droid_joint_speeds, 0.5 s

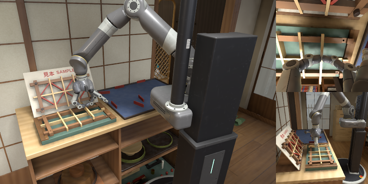R joints -40 45 18 95 -34 52 132, 411 458 872, 1 -4 -100, 20 -98 4, 0, tips 0 -14 159, 30 123 158, 0 10 161, -30 123 158. Torso joints 777. Base. Camera -650 575 1432, 84 -36 -41, -38 -93 3

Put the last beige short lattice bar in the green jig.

[0.00, 0.01, 0.00, 0.02, 0.00, -0.05, 0.01, 1.00, 0.000, 0.000, 0.000, 0.000, 0.000, 0.000, 0.000, 0.000, 0.000, 0.000, 0.000, 0.000, 0.000, 0.000, 0.000, 0.000]
